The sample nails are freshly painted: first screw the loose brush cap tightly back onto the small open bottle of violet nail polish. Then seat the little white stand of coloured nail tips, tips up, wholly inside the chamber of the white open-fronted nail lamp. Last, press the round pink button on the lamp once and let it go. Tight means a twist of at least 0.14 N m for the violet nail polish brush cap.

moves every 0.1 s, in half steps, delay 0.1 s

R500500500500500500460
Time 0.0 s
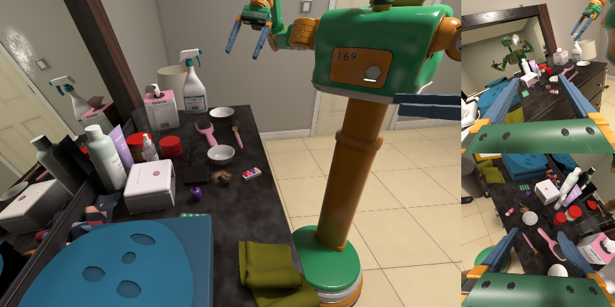C533 R511536438457573446414486549080e551535493 L571539340412507547547518586080e647565347

R493504496500500500460
R480508493498498499460
R459516487496496499480
R438524477494494501500
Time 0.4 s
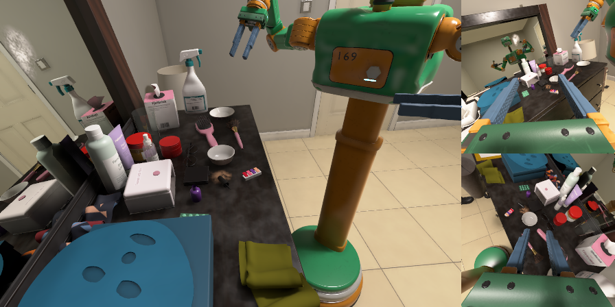C533 R506538436459573445413487548031e549536493 L571539340412507547547518586080e647565347

R427532466494492501500
R429536457493492499500
R442540444492490501500
R457544430492490501500
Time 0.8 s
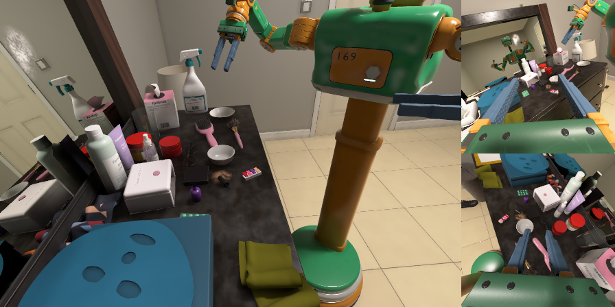C533 R492546426465571439409491541031e542535491 L570539340412507546547518586080e647565347

R471546422490490500500
R482548415489490501500
R493552414489488501500e464498483
R502554416487486500500
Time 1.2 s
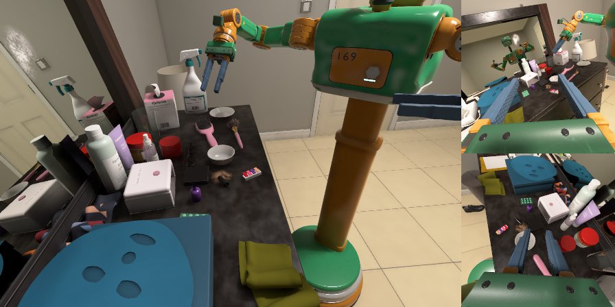C533 R487557408472567432406494534031e534533488 L571539340412507546547518586080e647565347

R504554420487486500500
R503554422488486498500
R494554422488488498500
R480556424488488498500
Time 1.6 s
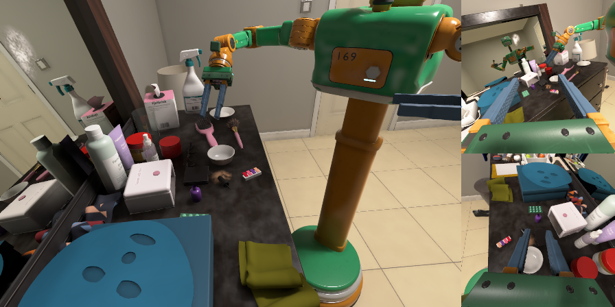C533 R486569391480562424403498524031e523530481 L571539340412507546547518586080e647565347

R470556426490492500500
R465556432494496501500
R469554440496498502500
R474552450
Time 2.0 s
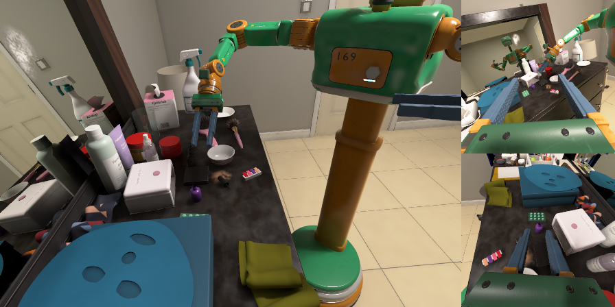C533 R480582375486558420402500518031e510526465 L570540340412507546547518586080e648565347

R484542463499500502500
R492532478
R496518489
L503500503
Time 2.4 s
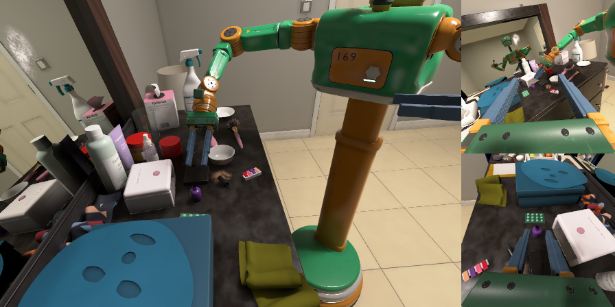C533 R478589369486557419401500517031e507530458 L571539340412507546547518586080e648565347

R500500500500502500500
hold
hold
hold
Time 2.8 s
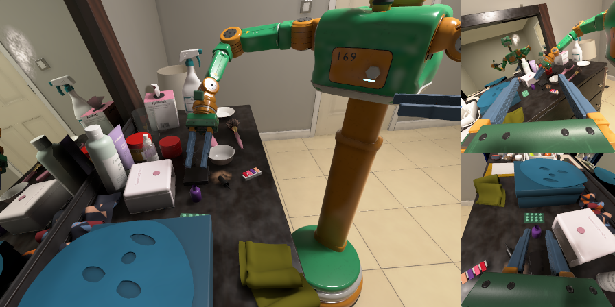C533 R477589369486558419402500518031e507530458 L571540340412507547547518586080e648565347

hold
R503498503
hold
R504498501
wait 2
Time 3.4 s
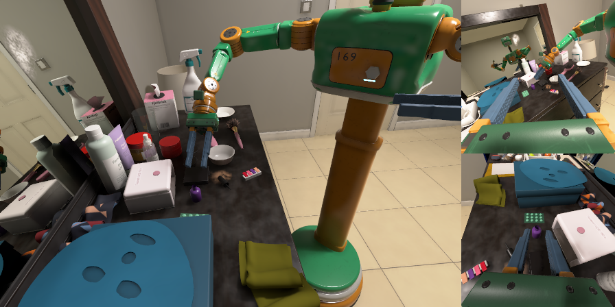C533 R478589369485557419402500518031e507530458 L571540340412507547547518586080e648565347

hold
R503506497
R500514490
R500522482
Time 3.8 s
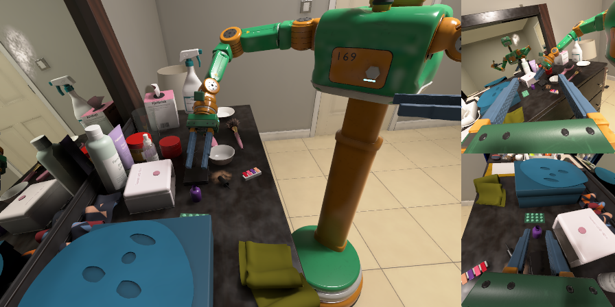C533 R478590368486557419402500518031e507531456 L571539340412507547547518586080e648565347

R498528475
R496526473
R498522475
R498514477
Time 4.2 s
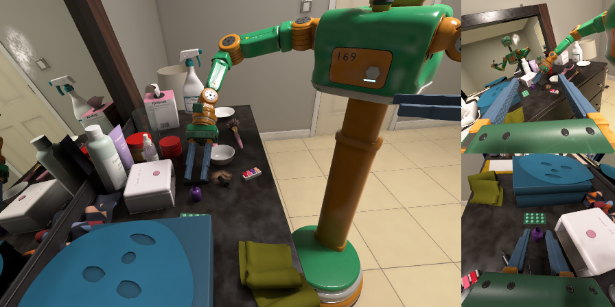C533 R477596362486558419402500517031e506536450 L571540340412507546547518586080e648565347

R497510482
R497506487
R499504492
hold
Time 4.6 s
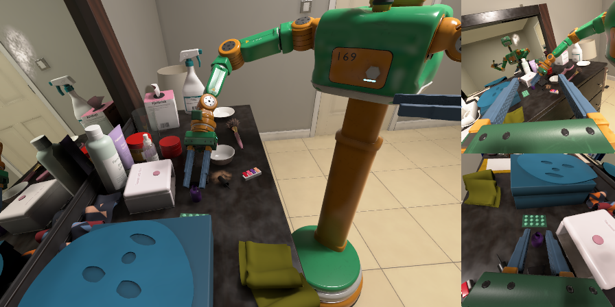C533 R476597358486558419402500518031e506538446 L571540340412507546547518586080e648565347

hold
hold
hold
R502500501500500500470
hold
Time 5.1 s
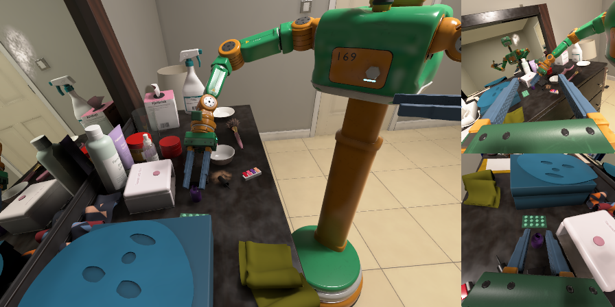C533 R476597358486558419402500518027e506538446 L571540340412507547547518586080e648565347

hold
hold
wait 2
R503494503 L496506505501498498466
R502488504 L487516510501494496500
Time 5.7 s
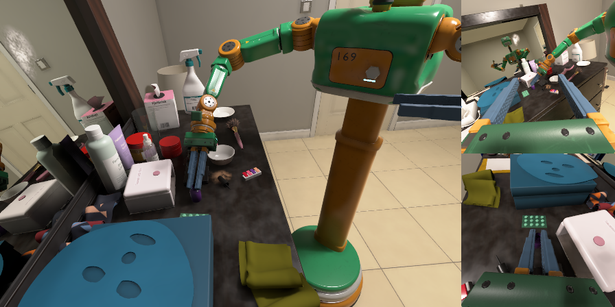C533 R476597358486558419402500518010e506537446 L571540340412507546547518586080e648565347

R502476507 L468534517500488490500
R505460512 L450554523503482484500
R514450517500498500500 L435568522504478480500
R530450517500492500500 L425574515505476478500
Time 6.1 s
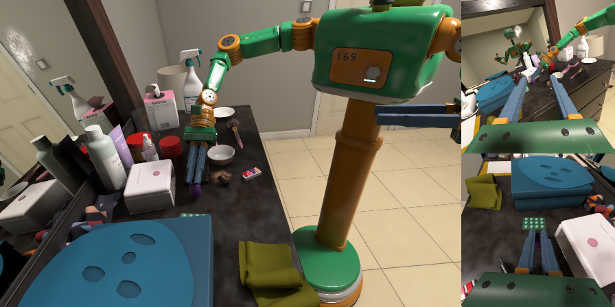C533 R477591360485558420402500518010e505530450 L562549344408514538539513591046e647568352

R551458511498486499500 L421576510505474478500
R573470503498480499500 L420572509504472480500e459524515
R592482499500474500500 L422572519503472481500e449532527
R602492496500470500500 L430572531504474483500e446534543
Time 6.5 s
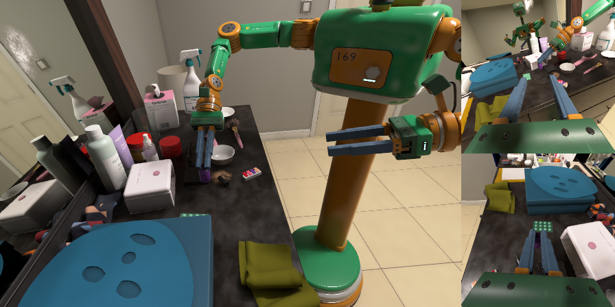C533 R488584362493557418400500508010e506524454 L544564347406526522524505597046e639573356

R605498496498472499500 L442572545503474484500
R602502496500474497500 L456570557503478487500
R586502496501480498500 L464566559502484488500
R562502497500486500500 L469560550502490491500
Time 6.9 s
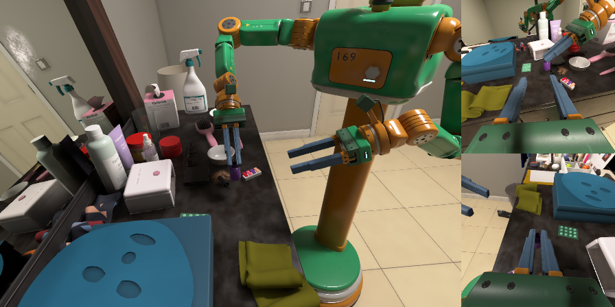C533 R507584362509557419401500489010e506521453 L531579357406535507508501600046e631579370

R540502499 L473550532501494496500
R521500499 L479536516
L488520505
hold
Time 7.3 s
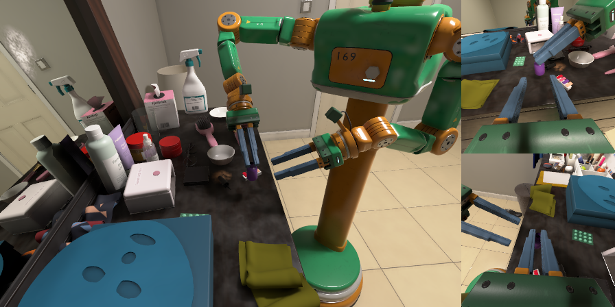C533 R513584361512557419401500485010e505520451 L525588362407537503504500600046e628580376

L503502500
hold
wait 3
R504500498
L504498498
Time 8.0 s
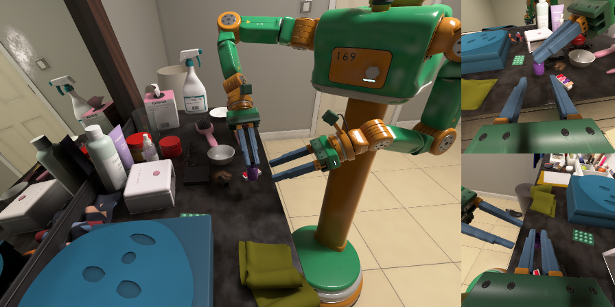C533 R513584361512557419401500485010e505520451 L525588362407537503504500600046e628580376

hold
hold
hold
L495502503
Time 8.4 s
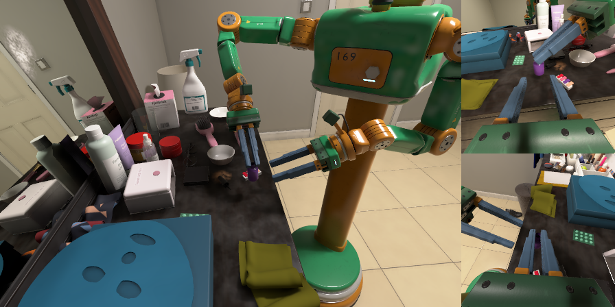C533 R514584361512557419401500485010e505520450 L525588362407537503504500600046e628580376

L485504503
L473504504
R504498498 L465506505
L462508505
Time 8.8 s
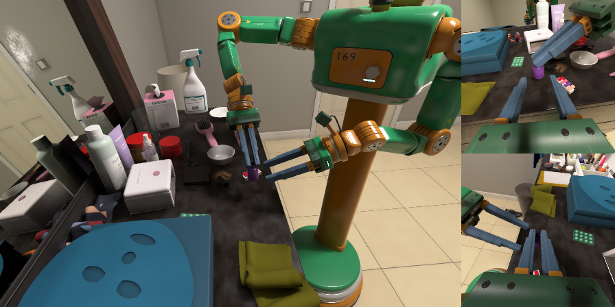C533 R514584361512557419401500485010e505519450 L519589363407537503504500600046e622580376

L466506503
L475506502
L480504502
L486502501
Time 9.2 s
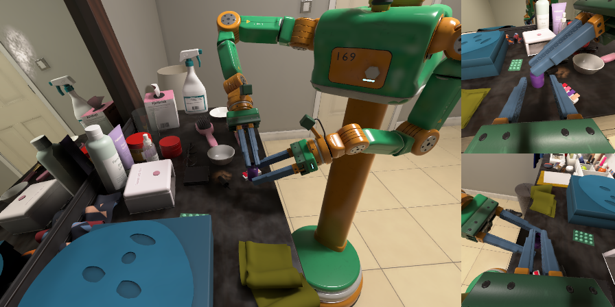C533 R514584361512557419401500485010e505519450 L512591363407537503504501600046e616579376

L493502502501500498500
L499500502
L501498498500500500460
L503498500499500502460
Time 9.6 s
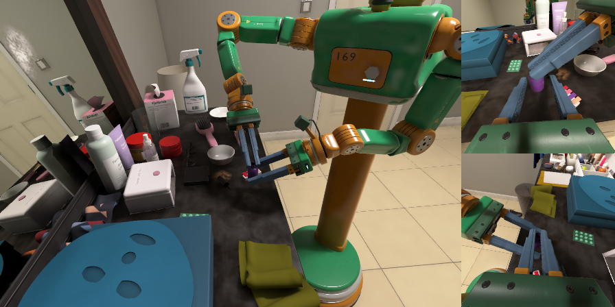C533 R514584361512557419401500485010e505519450 L511591363408538504504500600043e615579376

L503500500500500500460
L503498503502500501474
R503500500500500500530
hold
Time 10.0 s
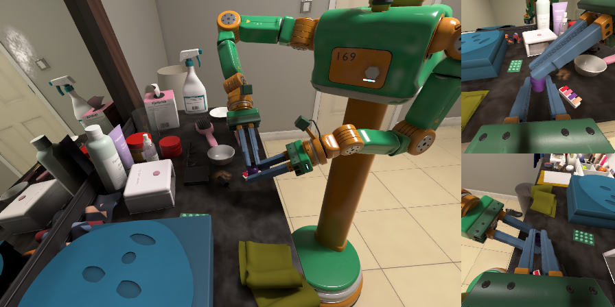C533 R514584361512558419401500485014e505519450 L511591363407538503504500600026e615579376

hold
R506498499
R504496501
R502490510
